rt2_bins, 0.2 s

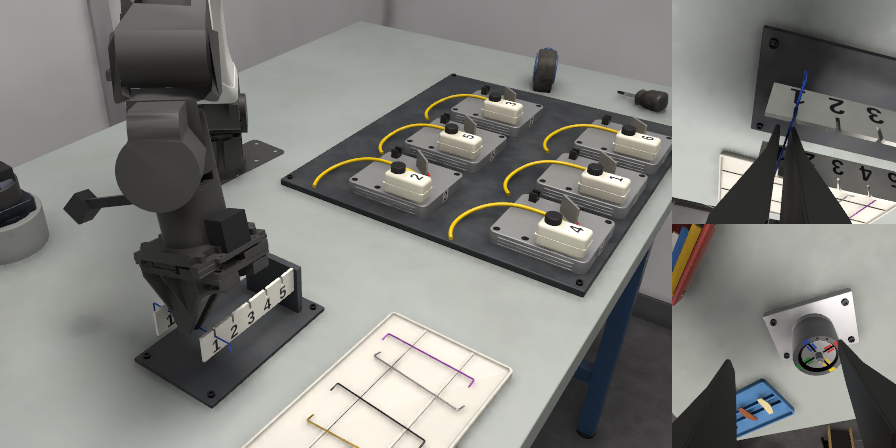R 398 -296 122, 7 -2 -100, 4 100 -2, 75. L 337 8 56, 27 -6 -96, -7 99 -8, 8. Camera 759 -290 483, -53 65 -54, 77 64 1

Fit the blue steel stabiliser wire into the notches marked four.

0 128 128 128 128 128 128 0 128 129 128 129 128 128 255
